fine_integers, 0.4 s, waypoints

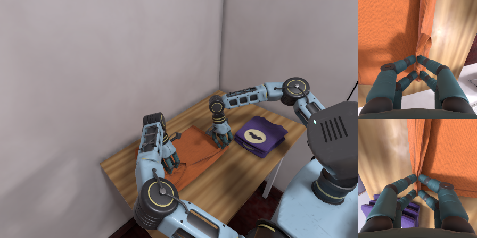R 465 -109 39, -26 -1 -96, 96 5 -26, 0, tips 19 -7 132, 19 9 131, -19 9 131, -19 -8 132. L 495 185 90, -27 -1 -96, -96 -5 27, 0, tips 19 6 132, 19 -9 131, -19 -6 132, -19 11 132. Base. Camera 66 417 737, 64 -44 -63, -62 -78 -9
46542,-10906,3869,-20254,-21320,2801,36,1874,-740,13195,1857,916,13131,-1857,854,13119,-1857,-766,13236,49518,18463,9044,21269,-20132,-2801,0,1867,561,13167,1857,-934,13124,-1857,-551,13167,-1857,1056,13160,0,0,0

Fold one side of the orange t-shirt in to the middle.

47386,-10813,3269,-19871,-21086,3355,0,1871,2645,10802,1857,-3528,9368,-1857,-3463,9373,-1857,3721,9148,52330,18774,6044,21270,-20138,-2817,0,1867,-2627,10780,1857,3425,9354,-1857,3775,9112,-1857,-3342,9459,5,8,0
